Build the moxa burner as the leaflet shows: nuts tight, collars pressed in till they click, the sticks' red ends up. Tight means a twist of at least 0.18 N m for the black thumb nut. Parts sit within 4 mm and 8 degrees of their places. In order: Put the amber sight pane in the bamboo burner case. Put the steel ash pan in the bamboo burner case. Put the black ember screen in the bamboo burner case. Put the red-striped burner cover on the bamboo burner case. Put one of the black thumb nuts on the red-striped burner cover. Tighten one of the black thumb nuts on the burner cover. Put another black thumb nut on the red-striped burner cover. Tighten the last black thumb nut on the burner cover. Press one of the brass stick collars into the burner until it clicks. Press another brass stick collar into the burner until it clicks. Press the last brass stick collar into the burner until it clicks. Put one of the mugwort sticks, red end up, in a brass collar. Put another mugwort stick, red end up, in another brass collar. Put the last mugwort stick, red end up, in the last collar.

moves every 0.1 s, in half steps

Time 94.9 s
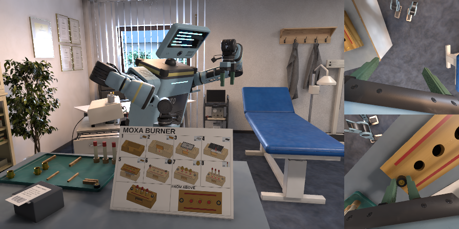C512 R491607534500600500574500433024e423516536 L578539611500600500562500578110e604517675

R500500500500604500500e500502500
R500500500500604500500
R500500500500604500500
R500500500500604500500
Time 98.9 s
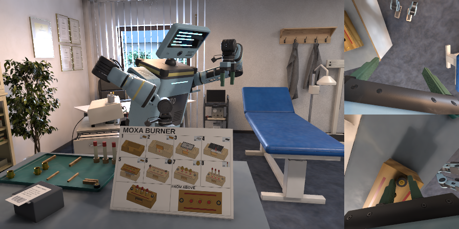C512 R491606534500600500443501582036e425511537 L578539611500600500562500578110e604517675

hold
R500500500
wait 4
R500502500
hold
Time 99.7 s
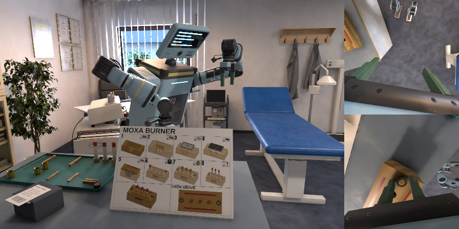C512 R491607534500600500444500583036e426511537 L578539611500600500562500578110e604517675

hold
hold
R497482498500498500500
R489466495500494500500
R469470485500484500500
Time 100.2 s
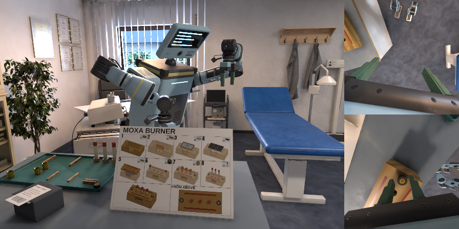C512 R490603534500600500442501581036e423510538 L578539611500600500562500578110e604517675

R448484477500472500500
R439494476502466501500
R438498477502464501500
R440500477499464502500
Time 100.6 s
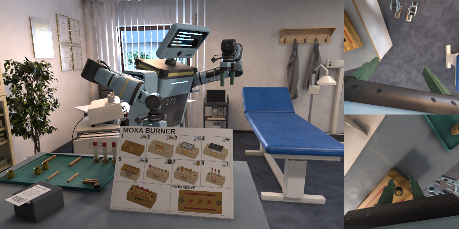C512 R477601529501600501424500565036e410512544 L578539611500600500562500578110e604517675

R442502478499464502497
R444506479500464500500
R446506479500464500500
R448506477500464500500
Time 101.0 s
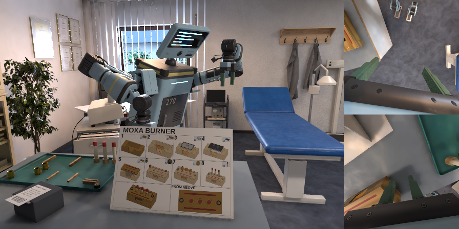C512 R465602524500600500409500542033e405506550 L578539611500600500562500578110e604517675

R448508477500462500500
R450508477500462500500
R452510478499464502497
R450510477500464503500
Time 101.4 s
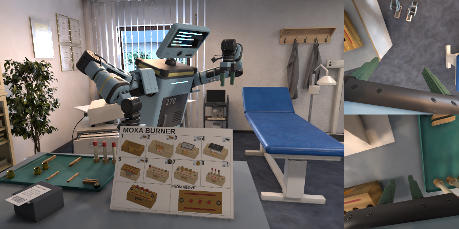C512 R454604519500600500401500515030e402504554 L578539611500600500562500578110e604517675

R453512476500464500500
R455512473500464500500
R454512472500462500500
R454514472500462500500
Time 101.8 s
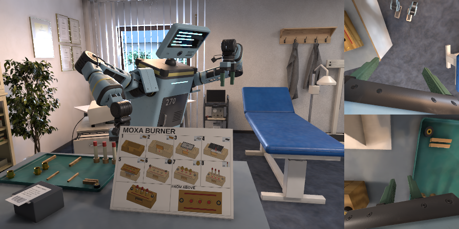C512 R444606513500600500401500487030e400505556 L578539611500600500562500578110e604517675

R457516471500464500500
R458516470500464500500
R457516467500464500500
R457518464499464502500
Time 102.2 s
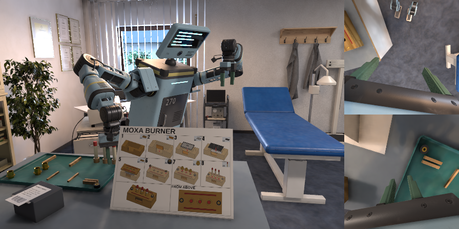C512 R435610506500600500408501461030e398509555 L578539611500600500562500578110e604517675

R459522461499462502500
R462524458500462500500
R464524454500464500500
R467526449500464500500
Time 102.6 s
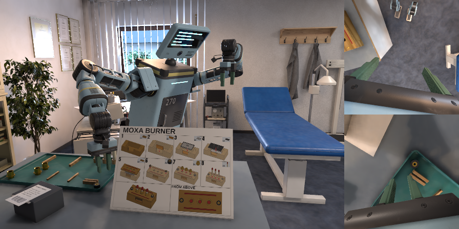C512 R426615496500600500423500437030e398516552 L578539611500600500562500578110e604517675

R471526447500466500500
R480524456499472502500
R489518465499480502500
R494508481500490500500
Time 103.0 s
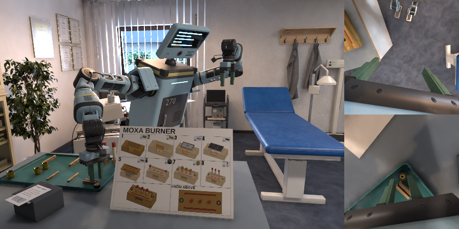C512 R422620487500600500438500422030e399525548 L578539611500600500562500578110e604517675

R499502494500496500500
hold
hold
R502514501500500500505
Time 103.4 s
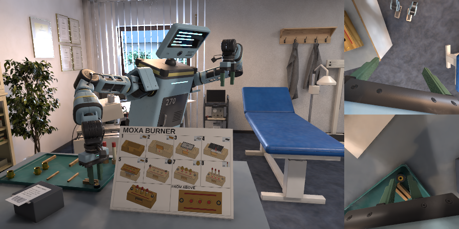C512 R422620486500600500439500421030e399525548 L578539611500600500562500578110e604517675

R505526504
R502530504
R499524502
R499516502
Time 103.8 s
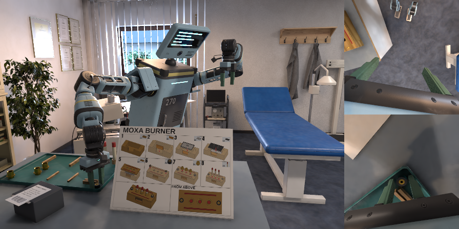C512 R422626486500600501439501421035e400528546 L578539611500600500562500578110e604517675

hold
hold
hold
R500498500499500502482
hold
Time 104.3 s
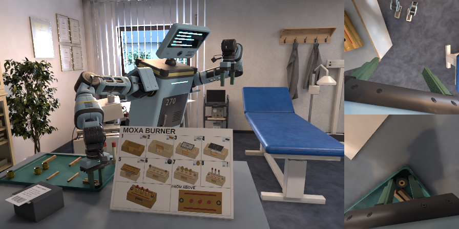C512 R422627487500600500439500421030e400528546 L578539611500600500562500578110e604517675

hold
hold
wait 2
R502484514500498500490
R506468529500492500500
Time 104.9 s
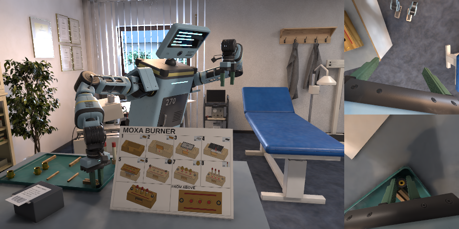C512 R422625488499600500440500420024e400527547 L578539611500600501562500578110e604517675

R517458554500486500500
R531458577500480500500e481438536
R548458581500476500500
R563460573501472498500
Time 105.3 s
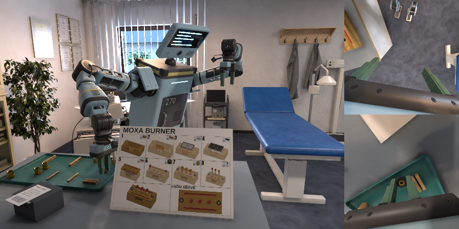C512 R429616502499600499452498413024e396514554 L578539611500600500562500578110e604517676

R578466563503470500500
R589468552503472500500
R596470542503470500500
R599474534501468498500
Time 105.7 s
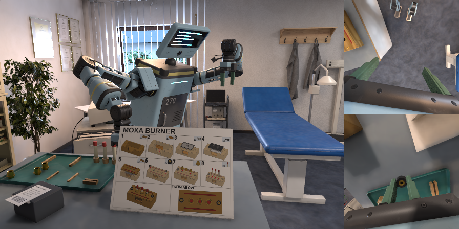C512 R447609514499600500473499404024e398510554 L578539611500600501562500578110e604517676

R602478526501468498500
R602480522500468500500
R606482517500468500500
R604484513500468500500
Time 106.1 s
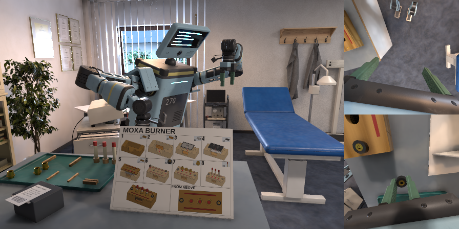C512 R470604520499600499497499400024e402523546 L578539611500600500562500578110e604517676

R602486509501470498500
R597488506501472498500e564648460
R600490505500470500500e588630463
R607490506497468500500
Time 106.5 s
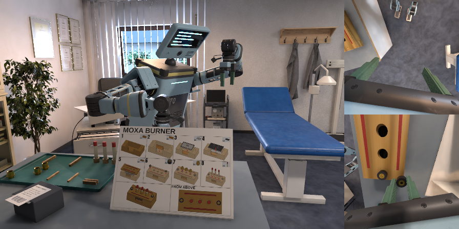C512 R491601522500600500520500402024e416554537 L578539611500600501562499578110e604517675

R609492507500470500500e616576473
R610492505500470500500e612534475
R608494504500470500500e605500477
R607496506498472499500e600484481
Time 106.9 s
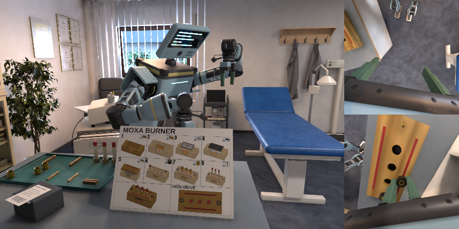C512 R515599523499600500542500409024e441563531 L578539611500600501562499578110e604517675

R606500507498474499500e595482487
R602502509500476500500e597492496
R585500509501480498500
R562504510500486497500
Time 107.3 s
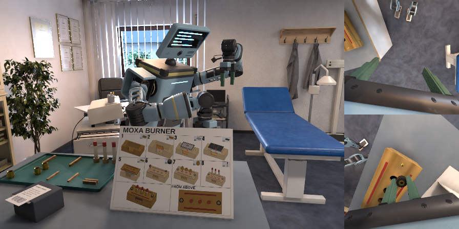C512 R537599525499600500558500418024e462561530 L578539611500600501562500578110e604517675

R533502506498492499500
R510500503
hold
hold
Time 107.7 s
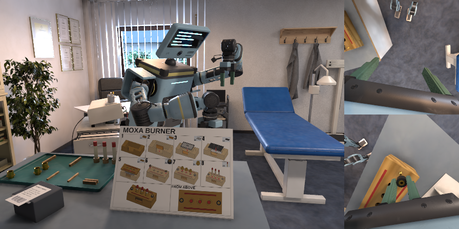C512 R541599526500600499561499421024e466561531 L578539611500600500562500578110e604517675

hold
R503502502
R505504506
R505506506501500498500
R505508504
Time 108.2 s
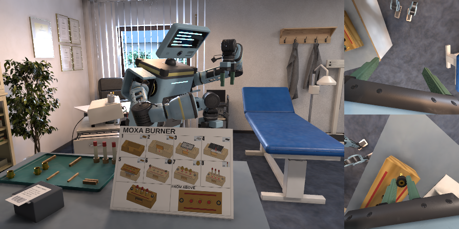C512 R542600527500600499561500421024e467562531 L578539611500600500562500578110e604517675

R503510502
R503510502
R502510501
R500512500
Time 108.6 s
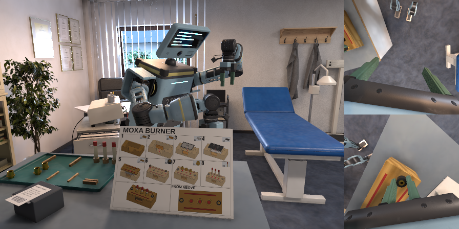C512 R543602527500600500561499421024e467563532 L578539611500600500562500578110e604517675

R500512500
R500510500
R500510500
R500512500
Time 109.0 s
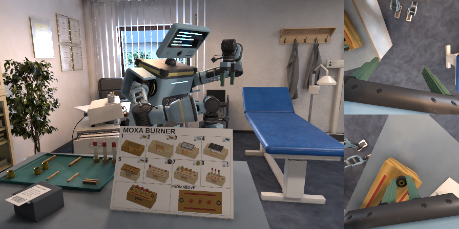C512 R543604527500600500561499421024e466564532 L578539611500600500562500578110e604517675

R500510500
R500508500
R500506500
R500506500
hold
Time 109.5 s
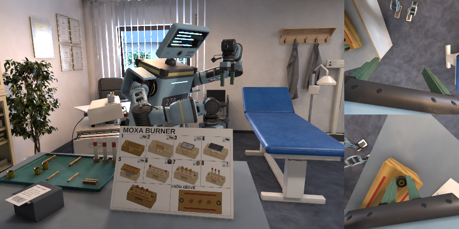C512 R543606527500600500561500421024e466564532 L578539611500600500562500578110e604517675

hold
R500506500500544500500
R500506500500586500500
R500506500500602500500
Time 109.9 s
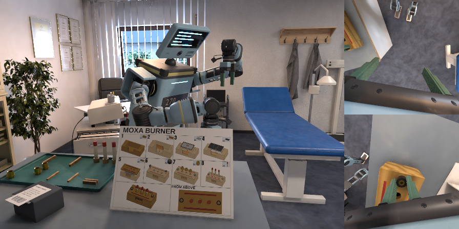C512 R543606527500600500524500403024e467565532 L578539611500600500562500578110e604517675

R500506500500604500500
R500506500500604500500
R500506500500604500500e497500500
R500504500500604500500
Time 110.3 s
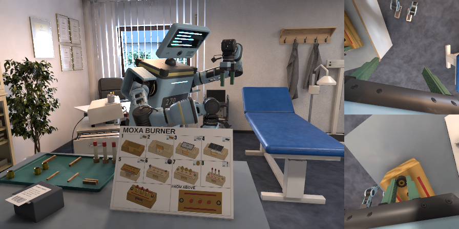C512 R543606527500600500449500414024e467567533 L578539611500600500562500578110e604517675

R500504500500604500500
R500504500498604499500e497502500
R500504500498602499500e495494496
R500504500500602500500
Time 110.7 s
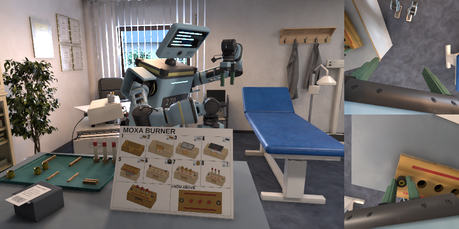C512 R543606527501600500403501474024e467566533 L578539611500600500562500578110e604517675

R500504500500604500500
R500502500500604500500e497494498
R498502499500604500500
R498502499500604500500
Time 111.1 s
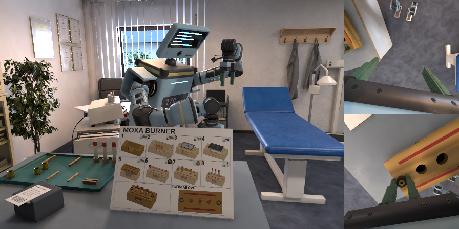C512 R543606527500600500413501550024e467566533 L578539611500600500562500578110e604517675

R500502500500602500500
R500502500500602500500
R500502500500590500510
R498500499500518500509
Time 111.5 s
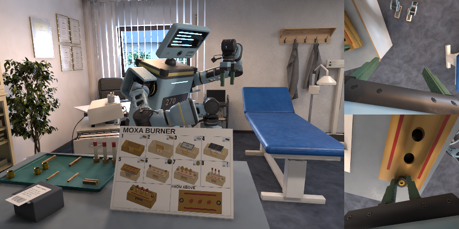C512 R543606527500600500461500592032e468569534 L578539611500600500562500578110e604517675

R498500499500440500500
R500498500500404500500
R500500500500396500500
R500500500500396500500
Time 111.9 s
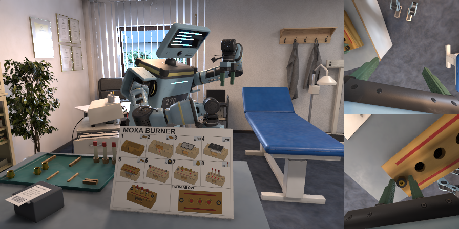C512 R543606527500600500411500545033e467567533 L578539611500600500562500578110e604517675

R500500500500398500500
R500500500500398500500
R500500500500398500500
R500500500500398500500
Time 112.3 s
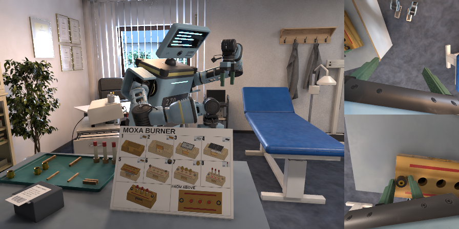C512 R543606527500600500405500470033e466564532 L578539611500600500562500578110e604517675

R500498500500398500500
R500500500500398500500
R500502500500396500500
R500500500500396500500
